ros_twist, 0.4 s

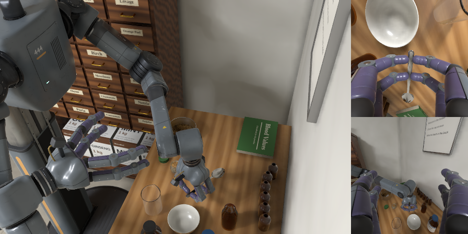R 510 -285 511, 50 86 -7, 87 -50 5, 151, tips 22 -87 176, 22 87 176, -22 87 176, -22 -87 176. L 634 -89 67, 3 2 -100, -86 51 -2, 6, tips 22 14 155, 22 -11 156, -22 -10 156, -22 11 155. Camera 848 -765 1094, -27 68 -68, 95 31 -6

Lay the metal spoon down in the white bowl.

right_twist: {linear: {x: 0.000, y: 0.000, z: 0.000}, angular: {x: 0.00, y: 0.00, z: 0.00}}
right_gripper: {position: 0.151}
right_thumb: {thumb_x: 0.000, thumb_y: 0.000, thumb_z: 0.000}
right_index: {index_x: 0.000, index_y: 0.000, index_z: 0.000}
right_middle: {middle_x: 0.000, middle_y: 0.000, middle_z: 0.000}
right_ring: {ring_x: 0.000, ring_y: 0.000, ring_z: 0.000}
left_twist: {linear: {x: -0.047, y: -0.004, z: 0.036}, angular: {x: -0.10, y: 0.05, z: -0.72}}
left_gripper: {position: 0.000}
left_thumb: {thumb_x: 0.000, thumb_y: 0.000, thumb_z: 0.000}
left_index: {index_x: 0.000, index_y: 0.000, index_z: 0.000}
left_middle: {middle_x: 0.000, middle_y: 0.000, middle_z: 0.000}
left_ring: {ring_x: 0.000, ring_y: 0.000, ring_z: 0.000}
